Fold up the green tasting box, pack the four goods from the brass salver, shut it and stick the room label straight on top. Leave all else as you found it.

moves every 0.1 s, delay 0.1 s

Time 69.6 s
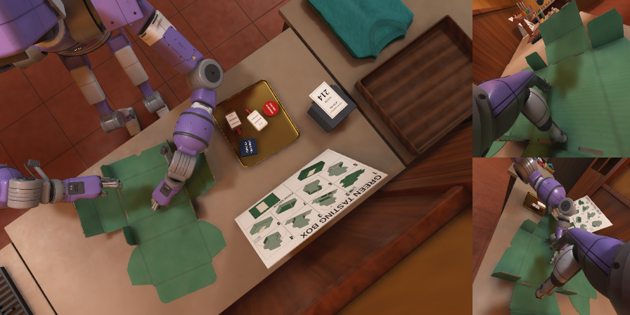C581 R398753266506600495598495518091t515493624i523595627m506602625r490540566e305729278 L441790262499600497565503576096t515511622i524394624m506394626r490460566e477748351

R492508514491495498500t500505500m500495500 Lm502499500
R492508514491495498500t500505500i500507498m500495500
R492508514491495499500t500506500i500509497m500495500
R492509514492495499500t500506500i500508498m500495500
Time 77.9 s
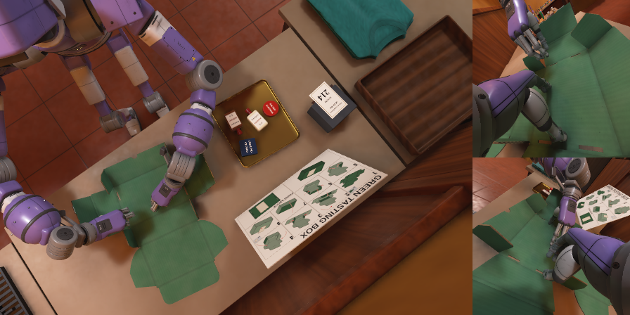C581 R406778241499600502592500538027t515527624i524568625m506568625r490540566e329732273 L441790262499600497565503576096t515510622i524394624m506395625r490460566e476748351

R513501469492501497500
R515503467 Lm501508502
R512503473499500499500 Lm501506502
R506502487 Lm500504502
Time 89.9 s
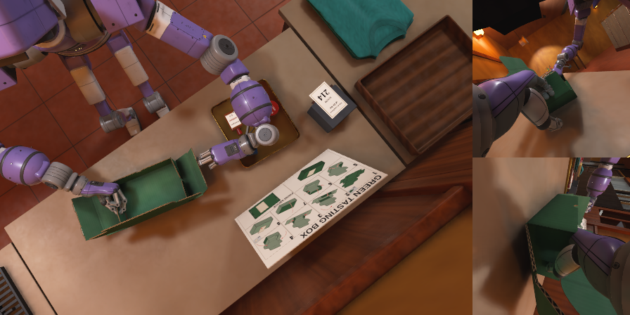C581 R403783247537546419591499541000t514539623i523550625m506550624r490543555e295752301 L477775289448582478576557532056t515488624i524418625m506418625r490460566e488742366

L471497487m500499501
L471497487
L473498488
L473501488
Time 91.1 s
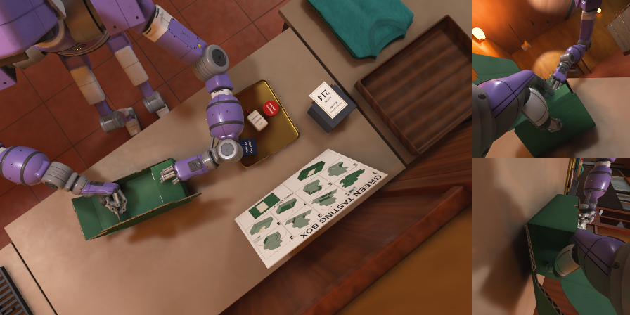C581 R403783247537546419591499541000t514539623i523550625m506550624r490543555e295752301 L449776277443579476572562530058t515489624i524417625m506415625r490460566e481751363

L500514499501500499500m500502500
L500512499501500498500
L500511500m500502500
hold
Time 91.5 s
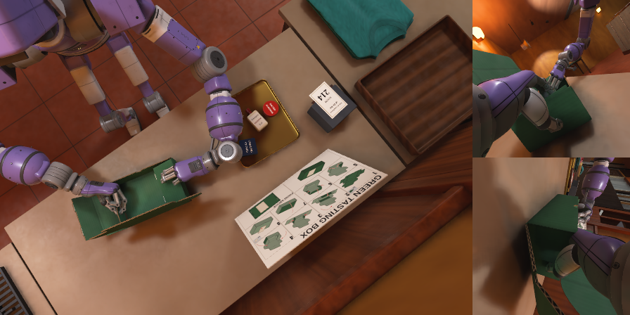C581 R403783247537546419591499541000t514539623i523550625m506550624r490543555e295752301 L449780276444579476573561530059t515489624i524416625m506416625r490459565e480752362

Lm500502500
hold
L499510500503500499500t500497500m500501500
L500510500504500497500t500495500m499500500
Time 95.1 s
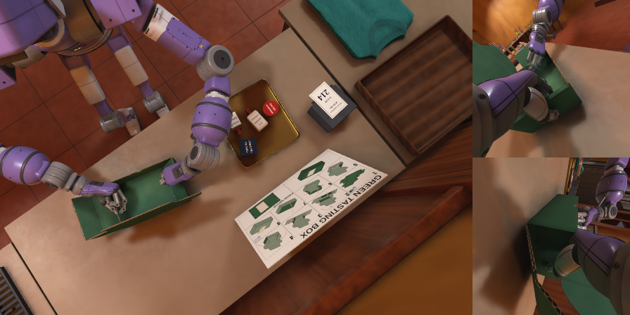C581 R403783247537546419591499541000t514539623i523550625m506550624r490543555e295752301 L451783277496600495592506538031t515468624i523422625m506422625r490457558e486740357

Lt501485495
Lt501484495i500504499m500502499
Lt501483494i499504499m500503499r500502503
Lt502482494i499504499
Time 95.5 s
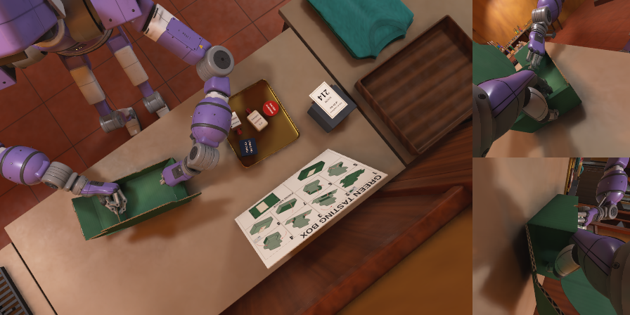C581 R403783247537546419591499541000t514539623i523550625m506550624r490543555e295752301 L451783277497600495593505538029t515467624i523424625m506424624r489457558e486740357

Lt502481493i500504499r501502502
Lt502480493i500504500m500503500
L503514503t502479492m500503499
Lt502478492i500505500m500503499
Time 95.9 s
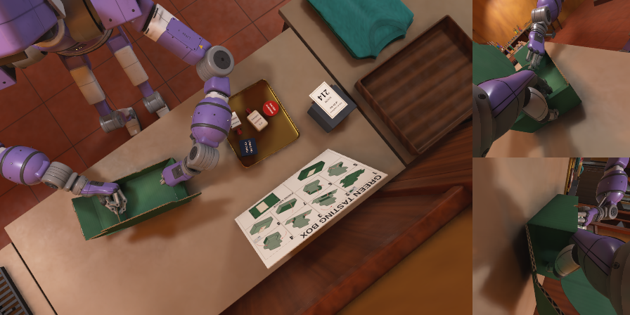C581 R403783247537546419591499541000t514539623i523550625m506550624r490543555e295752301 L451783277497600495593504538026t515467624i523426625m506426624r490456558e486740357

L503515503t502477491
Li499505499m500503500r500502501
L503516503t502475490m500503499
Li499505498
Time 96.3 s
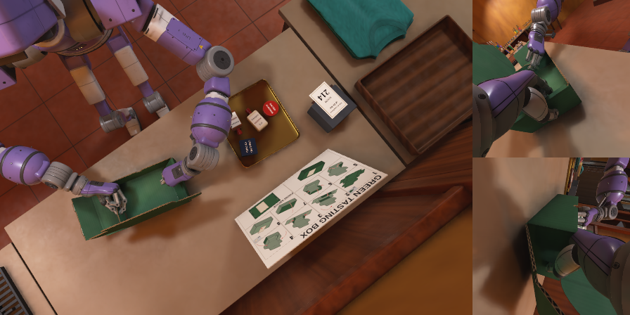C581 R403783247537546419591499541000t514539623i523550625m506550624r490543555e295752301 L451783277497600496593504537024t515466624i523428625m506428623r490456558e486740357

Lt503474489i500505499
Lt503473488m500502499
Lt503472487i500504499m500503499r500502500
Lt503471487i500505499
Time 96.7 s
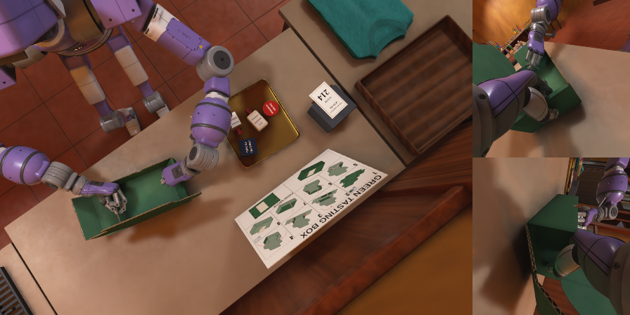C581 R403783247537546419591499541000t514539623i523550625m506550624r490543555e295752301 L451783277498600496593504537021t516466623i523430624m506430622r490456558e486740357

Lt503470486
Lt504469486i499505499m500502500
Lt504468485i499505499m500503500
Lt504467484i499505499m500503499r500501499
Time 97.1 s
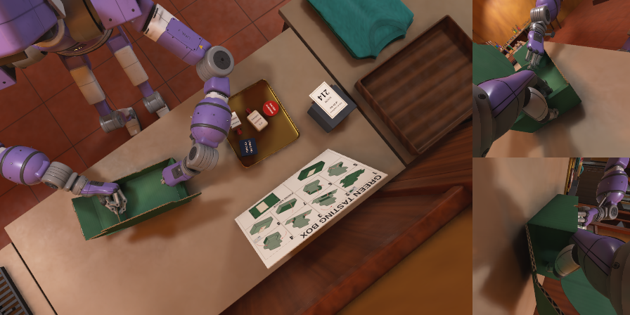C581 R403783247537546419591499541000t514539623i523550625m506550624r490543555e295752301 L451783277498600496593503537019t516466623i523431624m506432622r489455558e486740357

Lt504469485m500502499
Lt503472487i500502499m500499500
L503514503t502476490i500499500m500497501
L503508503502498505500t502479492i500497501m500495502
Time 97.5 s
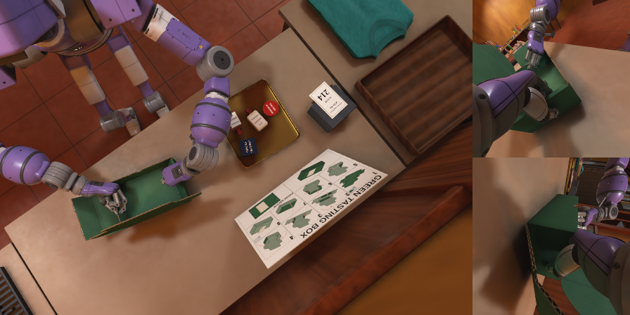C581 R403783247537546419591499541000t514539623i523550625m506550624r490543555e295752301 L451783277498600496593503537018t516465623i522433624m506433622r489455558e486740357

L503501503501498507500t502482493i500497500m500495501
L502497502t502484495i501498501m500496501
L501495501i500504499m500501500
L500495500t502486496i500506499m500503500r500501499
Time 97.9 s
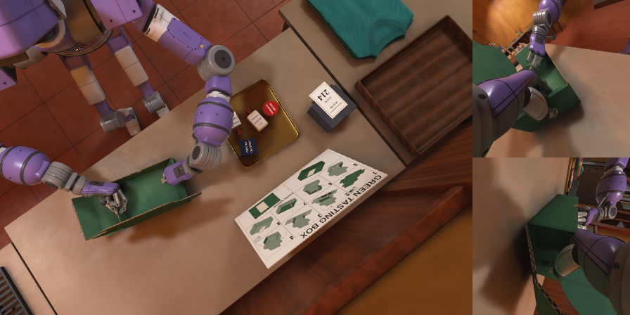C581 R403783247537546419591499541000t514539623i523550625m506550624r490543555e295752301 L452783278494600496592507537021t515463623i523427625m506427624r489455557e486740358

hold
Lm500502500r500501499
hold
hold
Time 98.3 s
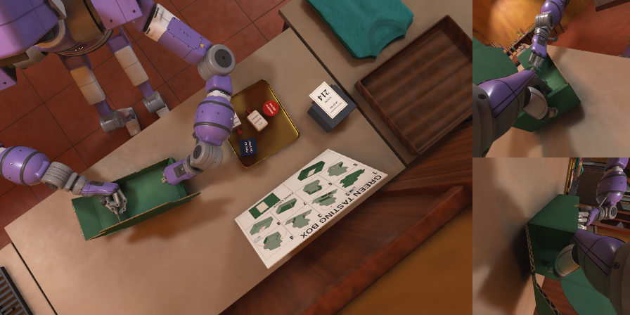C581 R403783247537546419591499541000t514539623i523551625m506550624r490543555e295752301 L452781278493600496592508538018t515462624i523429624m506429624r489456557e486740358

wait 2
L500501499t502487496
L500505499500499503500
L500510500499499504500
L500511499500500501500
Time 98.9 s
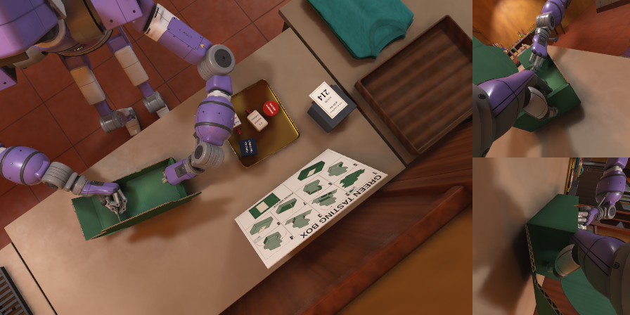C581 R403783247537546419591499541000t514539623i523550625m506550624r490543555e295752301 L452782278490599496592510539018t515462624i523430624m506429624r489456556e486741358

L499513499502500497500
L499516499503500496500
L499517500503500497500t501486495i500501500
L499517500
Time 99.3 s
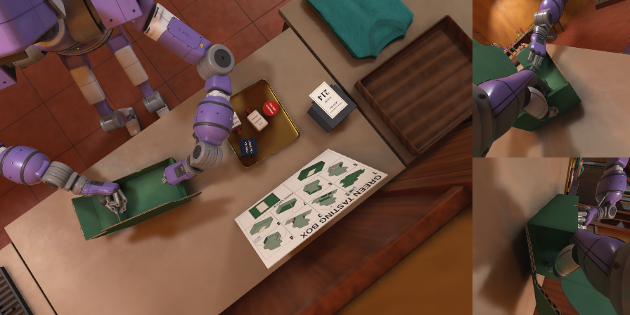C581 R403783247537545419591499541000t514539623i523550625m506550624r490543555e295752301 L452783278494600495592507538017t516462624i523431624m506430624r489456555e486741358

L499517500504499500500
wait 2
Lt500487496
Lt500489496i500499500m500499500
Lt500490497
L499516501t500491497m500498500
L499515502t500489497
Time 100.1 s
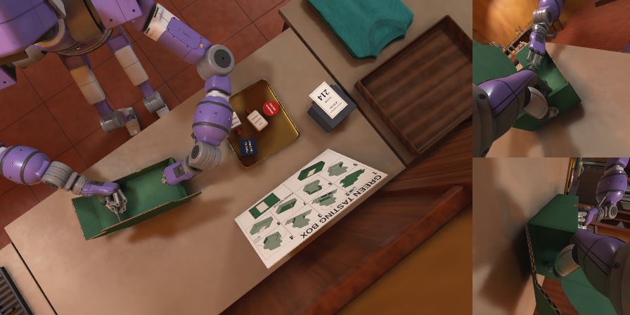C581 R403783247537545419591499541000t514539623i523550625m506550624r490543555e295752301 L452783278496600495592506538019t516463624i523430624m506429624r489457554e486741358

Lt500487496i500501500m500501500
L499516502t500485495m500502500
hold
Lt500487496
Lt500488496m500499500
L499517502t500490497i500499501m500498501
Lt500491498
Li500498500m500498500
L499515502t499501500i501501500m500501501r501503512
L500505502503499502500i501504501m500504501
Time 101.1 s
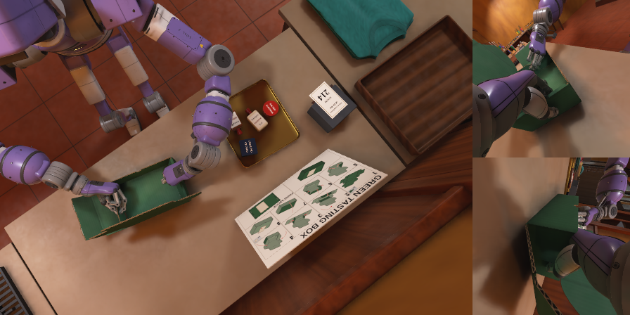C581 R403783247537545419591499541000t514539623i523550625m506550624r490543555e295752301 L452783278496600495592506539021t516464625i523429625m506427624r489457554e486741358

L500496502502500504500i500503501
L500496501i500505500m500505500r500500506
Lt500499499i500503499m500501499
Lt502482493i499511497m500508496r500500499
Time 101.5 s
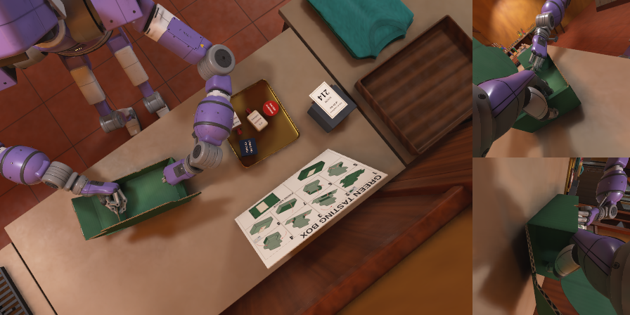C581 R403783247537546419591499541000t514539623i523550625m506550624r490543555e295752301 L451782278492600496592509539019t515465625i524432626m506431626r490460566e486741358

Lt504466484i498518494m499515493r500500497
Lt506458476i497522492m499520492
Lt506460476m499518493r500500497
L500505499499499502500r500500497
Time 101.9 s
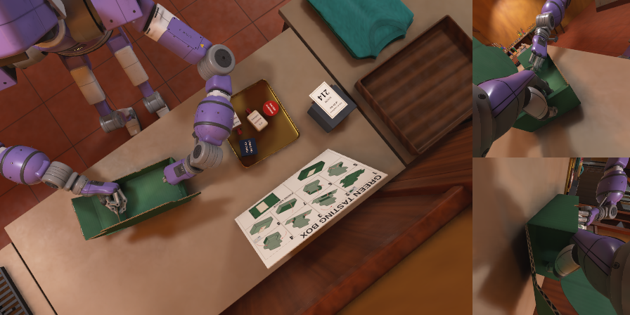C581 R403783247537545419591499541000t514539623i523550625m506550624r490543555e295752301 L452782278492600497592508539010t515461624i524436625m506436624r490459563e486741358

L501510500499499503500r500500497
L500513500500500501500t507460476m500514494r500499497
L500516499502500498500
L499518499503500497500t506461476m500515492r500499498
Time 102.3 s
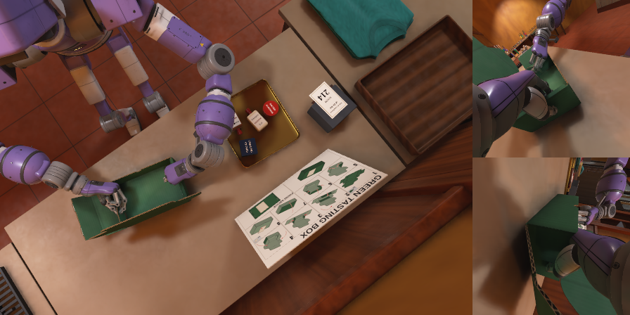C581 R403783247537545419591499541000t514539623i523550625m506550624r490543555e295752301 L452782278491599494592510538008t515461623i524438624m506437623r490457560e486741359

L499520499504499496500e498501497
L499521500m499515493r500499498
L500520500
hold
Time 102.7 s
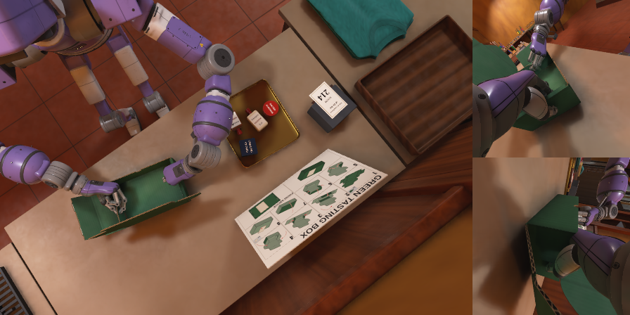C581 R402783248537545419591499541000t514539623i523550625m506550624r490543555e295752301 L452782278495600496592506539008t515461623i524438624m507438622r490456558e486740358

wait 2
Lt503479491i498509497m499508497
Lt501500500i500501500m500501500
Lt500501500i500499500m500499500
Lt500500499i500498500m500498500r500500501
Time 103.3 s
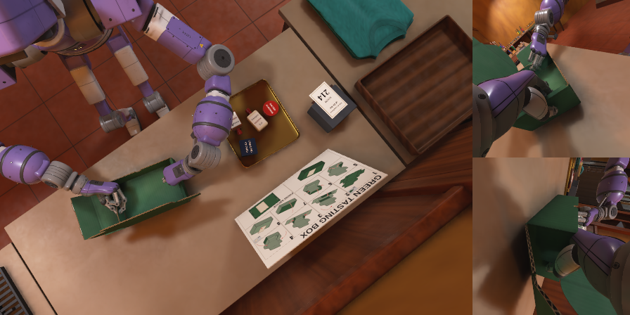C581 R402783248537545419591499541000t514539623i523551625m506550624r490543555e295752301 L451783278495600496592506539010t515463624i524437624m507437622r490455557e486740358

Lt500499499i500497500m500497500r500500501
Li500498500m500498500
Li500501500m500501500
L502516502504500501500i500503500m500503500r500499503
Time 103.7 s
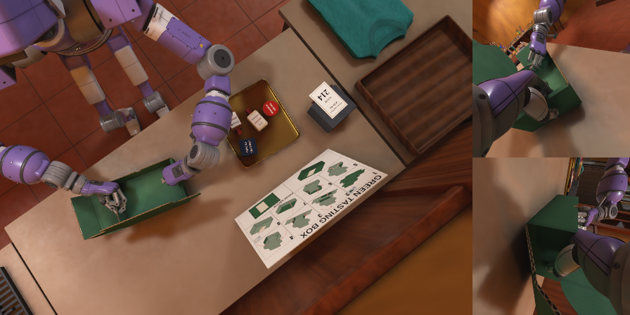C581 R402783248537545419591499541000t514539623i523550625m506550624r490543555e295752301 L451783277496600494592506539017t516466624i524435624m507435622r490456555e486740358

L501516502t499497499i500503500m500504500
L501517502504500501500i500502500m500503500r500499504
Lt499496499m500502500
L502518502m500502500r499499505
Li500501500
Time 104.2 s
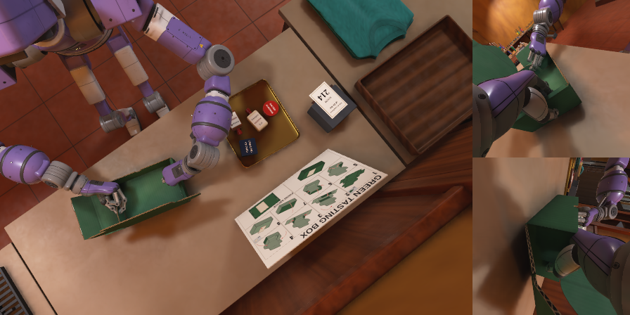C581 R402783248537545419591499541000t514539623i523551625m506550624r490543555e295752301 L451783277496600494592506538013t516466624i524438624m507438623r490456555e486740358

Lt499495499r499498505
Lm500502499
Lt499495498m500503499
Li500502499r500498505
L501512502505500501500t500486496i499505499m498503500r501503510
L502501501504501503500t503471488i498513496m498510497r501503507
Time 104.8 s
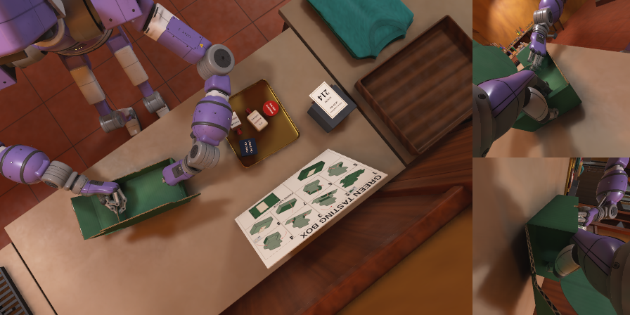C581 R402783248537545419591499541000t514539623i523551625m506550624r490543555e295752301 L451783277496600494592507538012t516465623i524438624m508438623r490456557e486741358

L501496501503501504500t506460477i497519492m498517492r500502503
R498512497498500500500 L500497500t506462478i497520492m499518491r500500498
Lt506461477i496521491m499519490r500499498
Li496519492r500500498
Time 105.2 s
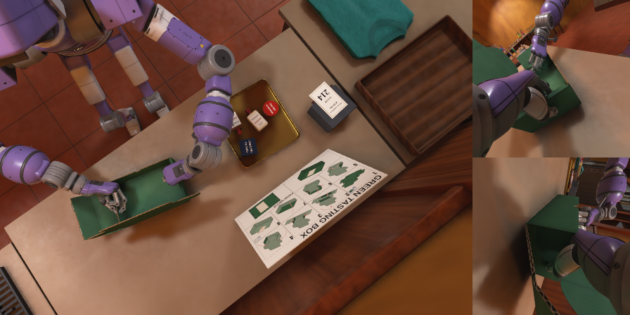C581 R402783248537545419591499541000t514539623i523551625m506550624r490543555e294752301 L451782278493600495592508537006t515462623i524441624m507441623r490457559e486740358

Lm498514493r500500498
Lt506461476i497514493
L501503499500499502500
L502508500499499504500
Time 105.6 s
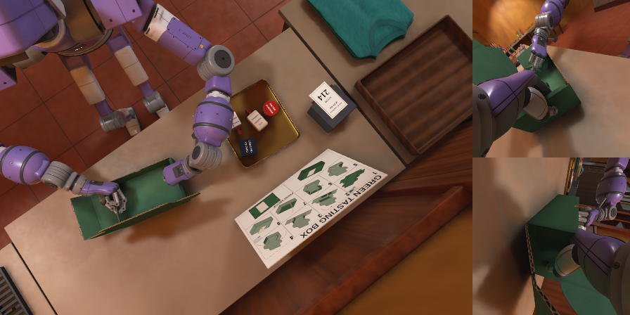C581 R402783248537545419591499541000t514539623i523551625m506550624r490543555e294752301 L451782278493600496592508537003t516462623i523443623m508443623r490456557e486740358

L501510499
L501513499502499500500
L500516499503499497500
L500518499503499497500t506462477i498516493m497514492
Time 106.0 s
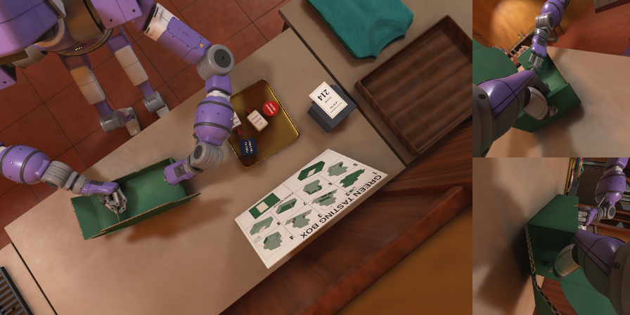C581 R402783248537545419591499541000t514539623i523551625m506550624r490543555e295752301 L451783278492600495592509537003t516461623i522443623m508443623r490455557e486741358

L500519499503499498500
hold
hold
Rt505532484i496484492m498486492 Lt503470485i499512495m502511494r500501499
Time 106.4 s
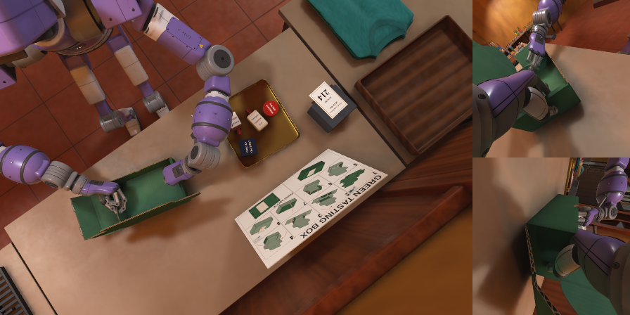C581 R402783248537545419591499541000t514539623i523550625m506550624r490543555e295752301 L451783278496600496593506537003t516461623i522443623m503443623r490456557e486740357

Rt501512496i499494498m499495498 Lt501489496i500504498m501504498r500501500
Rt500499500i501500500m499500500 Lt500501500i500499500m499500500r500500501
Rt500499500i501501500m500501500 Li500498500m499498500r500500501
Rt501499500i500502500m501502500 Lt500500499i500497500m499497500
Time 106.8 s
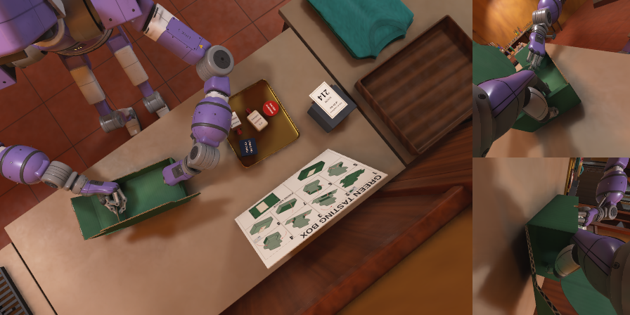C581 R402783248537546419591499541000t514536624i524551626m506551624r490543555e295752301 L451783277496600495593506537007t516465624i522443623m504443622r490456555e486741357

R499511497t501499500i500503500m501502500 Lt500499499i500497500m500497500r500500501
Rt501496500i500507500m500506500r500499502 Lt500504499i500493501m500494501r500500503
Rt501490500i500513500m500512501r500499505 Lt499507501i501493502m501493502r500501505
Rt501486500i500516500m500517501r500499505 Lt499508501m502495502r500503510
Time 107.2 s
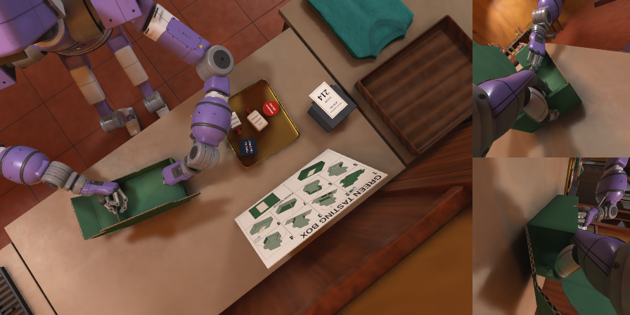C581 R402783248536547419591499541008t514533624i524557626m507556624r490542557e295752301 L451784277496600494593506537017t516469623i522437624m503438623r490457555e486741358

Rt500487500i500515500m500515501r500499505 Lt499504501i501498501m502497502
Rt500493500r500499505 Lr500502511
Rm500504500r500499505 Li501499500m501499500r500501511
Rr500499503 Lr500500512
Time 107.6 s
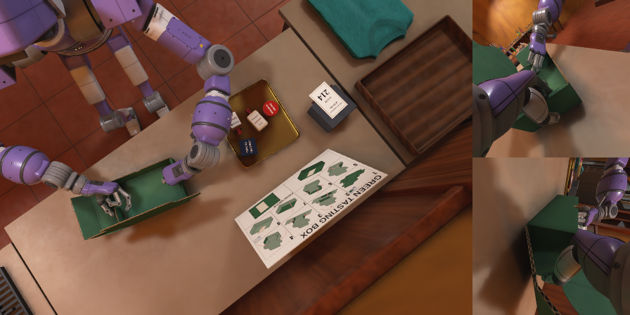C581 R402783248536547419591499541039t515520624i524574626m507573625r490541564e295752301 L451783277496600493592507538026t515474624i523433625m506433625r490460558e486741358

Lr500500512
R499509497497500500500 Lr500499513
R496502498503501502500 L501517501506500500500r500499513
R493495500510503505500 L500517501r500498514
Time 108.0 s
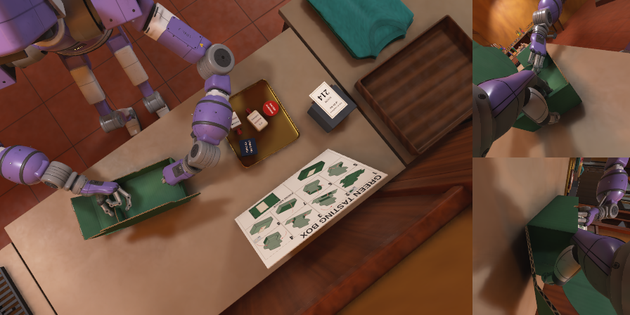C581 R402783248536548420591500541040t515519624i524574626m507574625r490540566e295751300 L451783277495600493592507538026t515474624i524433625m506433625r490462562e486741359

R492490505514502506500 L499518501r499497514
R491490511516501507500 L499519501r499496514
R494495516517500507500 L499520501r499495513
R501499518517500507500 Lr499494513
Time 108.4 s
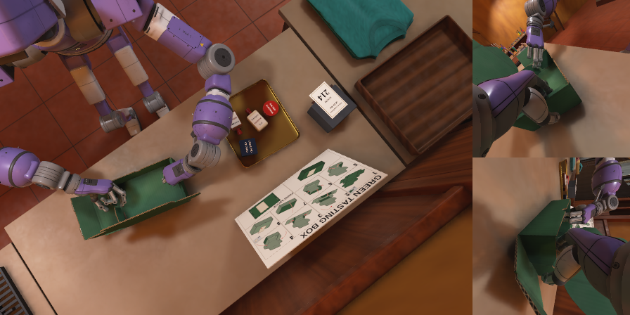C581 R398780253528568432592500538040t515519624i524574626m507574625r490540566e292745296 L452782278495600493592507539026t515474624i524433625m506433625r490463564e486741359

R511500514516500507500 Lr499494513
R518496509516500507500 Lr499493513
R513481501516500507500 Lr499493513
R501466494517499506500
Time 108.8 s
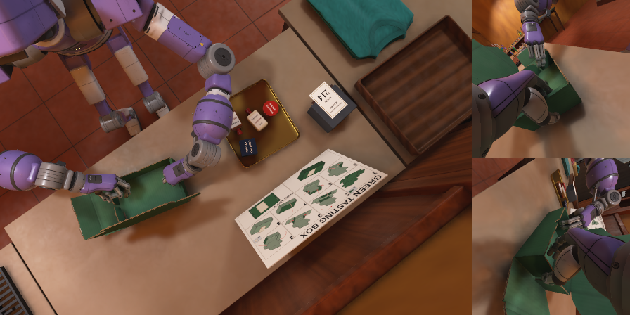C581 R402779260520584450592500538040t515519624i524574626m507574625r490540566e298743290 L452782278495600492592507539026t515474624i524433625m506433625r490461565e486741359

R481464485518497502500
R464471478518497497500
R457476475518497494500
R455478474519496494500
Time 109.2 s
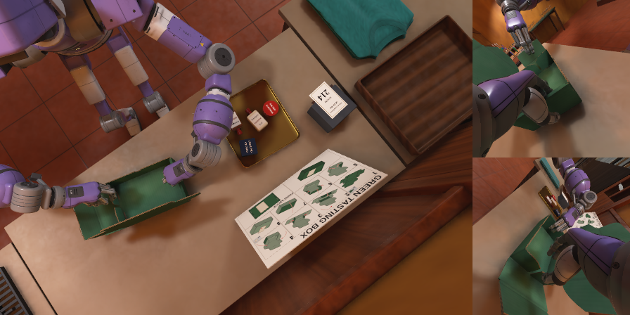C581 R392764254521594474591491541040t515519624i524574626m507574625r490540566e298735285 L452782278495600492592508539026t515474624i524433625m506433625r490460565e486741359

R456485475518496493500
R454492474517497492500
R451501474517498492500e494497503
R452510475517499492500
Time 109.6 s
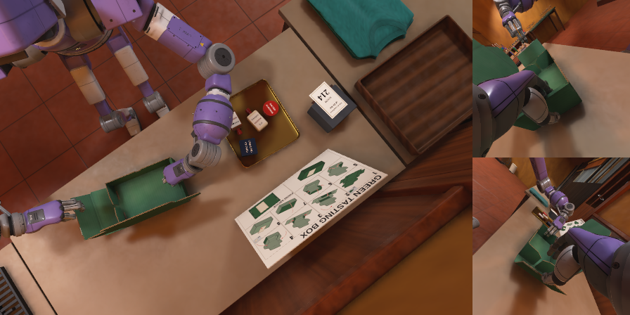C581 R373758246533594499586470540040t515519624i524574626m507574625r490540566e291730287 L452782278495600492592508539026t515474624i524433625m506433625r490460565e486741359

R461523479515499492500 Lr499496512
R472535484511499493500
R487543491507499495500
R498545497504500497500
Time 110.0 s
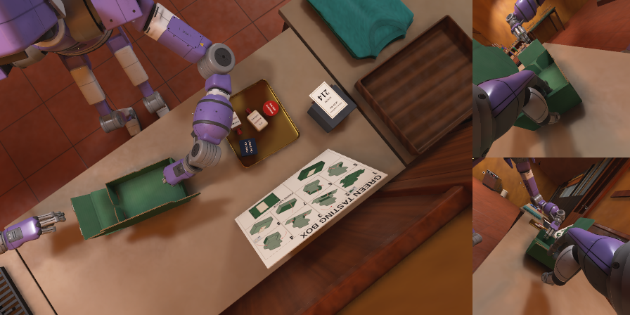C581 R358767239545588517581452534040t515519624i524574626m507574625r490540566e294733287 L452782278495600492592508539026t515474624i524433625m506433625r490460565e486741359

R502532499
R501512499
Lr499497512
hold
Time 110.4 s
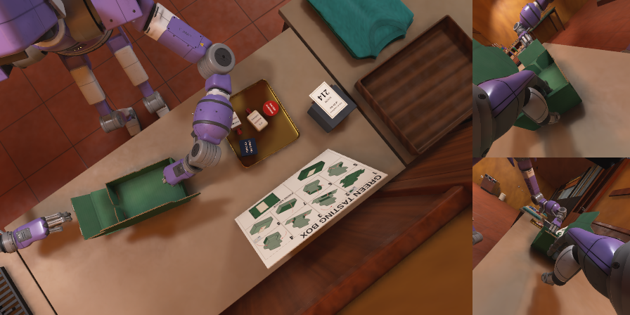C581 R358777239546587519580450533040t515519624i524574626m507574625r490540566e298738287 L452782278495600492592508539026t515474624i524433625m506433625r490460565e486741359

hold
hold
R501502497
R501503497 Lr499497511
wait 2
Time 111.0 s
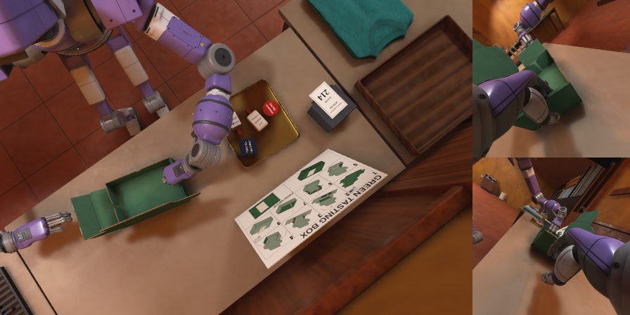C581 R358777239546587519580450533040t515519624i524574626m507574625r490540566e298738287 L452782277495600493592508539026t515474624i524433625m506433625r489460565e486741359

hold
R515500504501500498500t500495500i500505500m500506500e499501501 Lr500498511
R530498511502500496500t500492500i500508500m500509500 L498519502
R536497513503500495500
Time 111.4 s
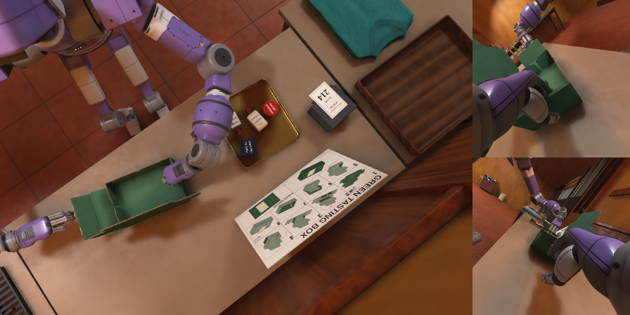C581 R362777241547586520579449533046t515517624i524577626m507577625r490540566e298739287 L452782277495600493592507539026t515474624i524433625m506433625r489460565e486741359

R535497513503500494500 L498519502
R532496512503500493500t500498500 L498516502
R530496511502500493500 L498513502r501497511
R530497511m499501500 L498512501
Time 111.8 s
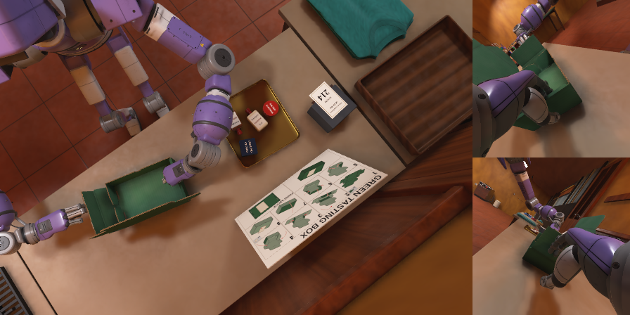C581 R377775247555580523574440531056t515511624i524582626m507582625r490540566e300743288 L452782277495600494592507539026t515474624i524433625m506433625r489461566e486741359

R530498511501500499500e506504500
R529499511e506503499 L498513501r500497509
R528501511i500501500e508505499
R528502511e509506500
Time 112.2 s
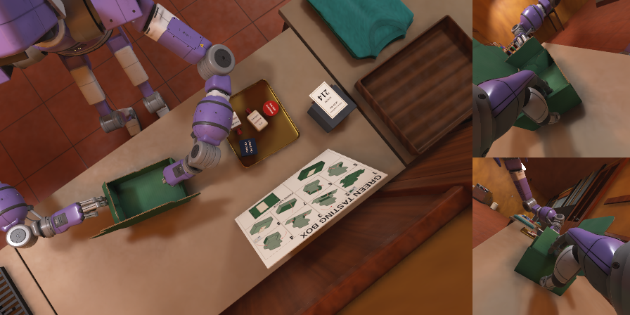C581 R389774252557579524573439531057t515511624i523582626m506583625r490540566e303746288 L452782278495600495592506539026t515474624i524433625m506433625r491461567e486741358

R526503509 Lr499497508
R523506508m501501501
R517507506m501502501
R509510503 Lr499498508
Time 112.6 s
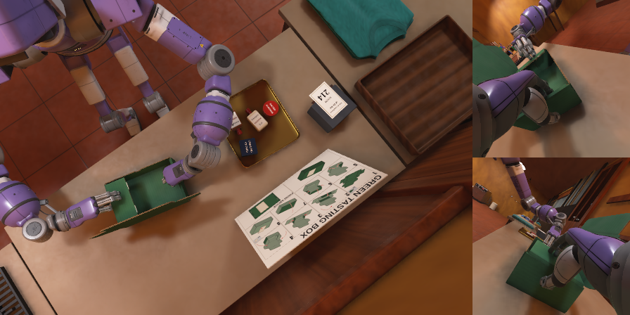C581 R399774256557579524572438531057t515511624i524583626m506583625r490540566e308748288 L452782278495600495592506539026t515474624i524433625m506433625r491460566e486740358

R504513501
R501514499 Lr499498507
R501514499
R501514499500500501500m500499500
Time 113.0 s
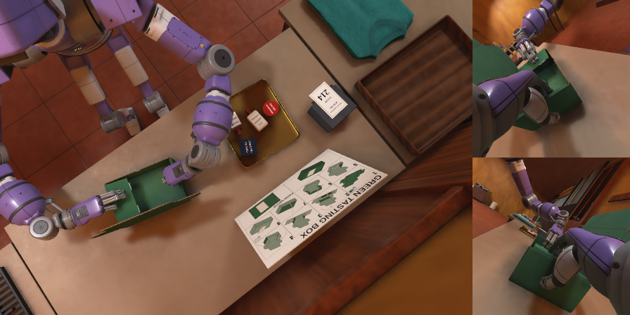C581 R401779257557579524573438530058t515510624i524583625m507584625r490540566e310750289 L452782278495600495592506539026t515474624i524433625m506433625r490460566e486740358

R501513499499500502500i500499500
Rt501501500
hold
Rm499499500r500499502 Lr499498506
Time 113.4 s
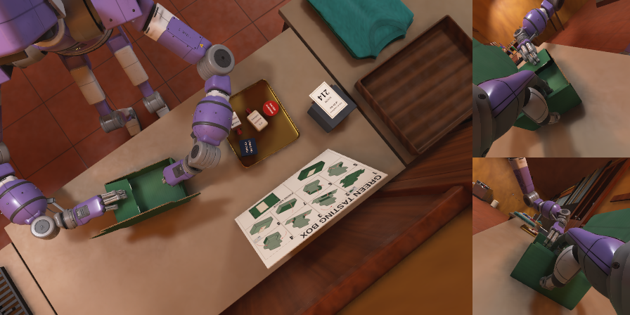C581 R401780257557579522573439532058t515510624i524584625m507584625r490541564e310751289 L452782278495600495592506539026t515474624i524433625m506433625r490460566e486740358

Ri500498500
R500511500502500502500t500508500i500496500m499496500
R500512500501500504500r500499501
R499512500500500507500t500508500r500499500 Lr500499507
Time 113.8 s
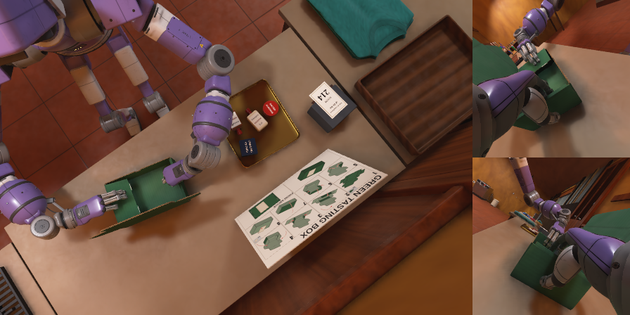C581 R401780257556580521573440532055t515512624i524582625m506582626r490542564e310751289 L452782277495600495592506539026t515474624i524433625m506433625r489460566e486741358

R499511500500500508500t500508499i500496499m500496499
R499511500501500507500i500496500
R499511500501500506500t500506499i500496500m500496499r500498501 Lr501499506
R499511500500500506500t500506500i499496500m500496500
